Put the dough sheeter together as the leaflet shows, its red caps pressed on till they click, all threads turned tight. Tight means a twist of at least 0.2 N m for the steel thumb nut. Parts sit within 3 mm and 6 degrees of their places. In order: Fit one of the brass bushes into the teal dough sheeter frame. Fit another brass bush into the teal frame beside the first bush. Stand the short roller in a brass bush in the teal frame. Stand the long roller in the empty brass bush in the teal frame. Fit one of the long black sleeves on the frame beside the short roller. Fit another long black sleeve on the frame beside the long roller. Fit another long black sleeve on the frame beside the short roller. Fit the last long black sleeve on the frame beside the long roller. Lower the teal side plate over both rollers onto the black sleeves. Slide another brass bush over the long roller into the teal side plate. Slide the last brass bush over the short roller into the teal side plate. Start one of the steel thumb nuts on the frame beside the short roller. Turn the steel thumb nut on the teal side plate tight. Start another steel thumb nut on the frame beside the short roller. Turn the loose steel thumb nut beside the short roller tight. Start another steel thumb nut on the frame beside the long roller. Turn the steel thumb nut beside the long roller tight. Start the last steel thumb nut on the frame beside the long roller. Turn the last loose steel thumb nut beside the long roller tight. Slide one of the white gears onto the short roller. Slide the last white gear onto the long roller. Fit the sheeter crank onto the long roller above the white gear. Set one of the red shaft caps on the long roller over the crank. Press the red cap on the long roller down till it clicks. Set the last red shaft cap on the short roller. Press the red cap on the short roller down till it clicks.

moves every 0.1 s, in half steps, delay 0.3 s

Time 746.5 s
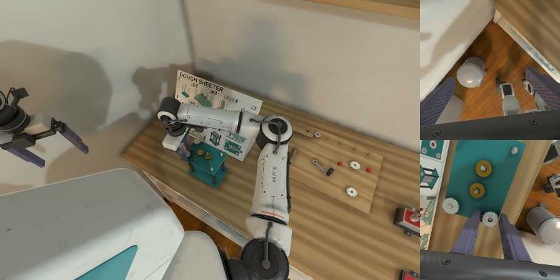C556 R460681352500600500462500407034e532622333 L370638331500600500595500530128e349585261

hold
R500500500500508500500
R500500500500546500500
R500500500500588500500
R500500500500604500500
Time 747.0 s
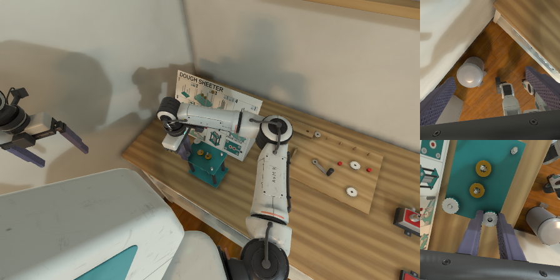C556 R460681352500600500462500408025e532623333 L370638331500600500595500530128e349585261

R500500500500608500500
R500500500500608500500
R500500500500608500500e506490497
R500500500500608500500
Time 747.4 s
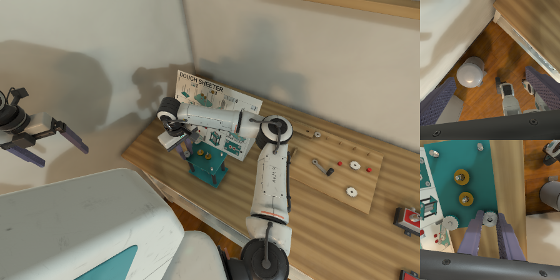C556 R460681352500600500419500441024e532622333 L370638331500600500595500530128e349585261

R500500500500608500500
R500500500500608500500
R500500500500608500500
R500500500500608500500
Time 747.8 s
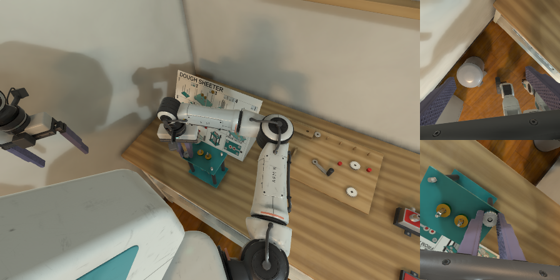C556 R460681352500600500405500530024e532621333 L370638331500600500595500530128e349585261

R500500500500608500500
R500500500500608500500
R500500500500608500500e501490499
R500500500500610500500
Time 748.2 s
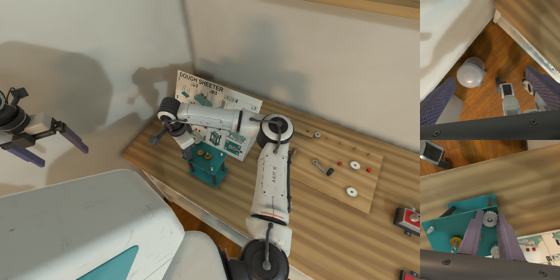C556 R460681352500600500449500586024e532621333 L370638331500600500595500530128e349585261

R500500500500610500500
R500500500500608500500
R500500500500608500500
R500500500500608500500e501492499
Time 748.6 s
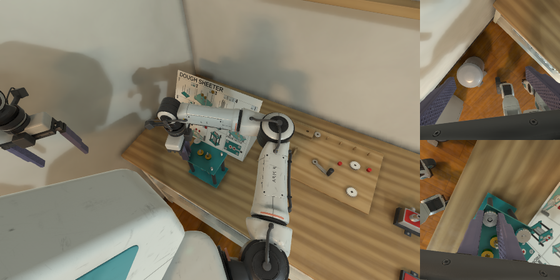C556 R460681352500600500540500592024e532619333 L370638331500600500595500530128e349585261

R500500500500608500500
R500500500500608500500
R500500500500608500500
R500500500500608500500e503488497
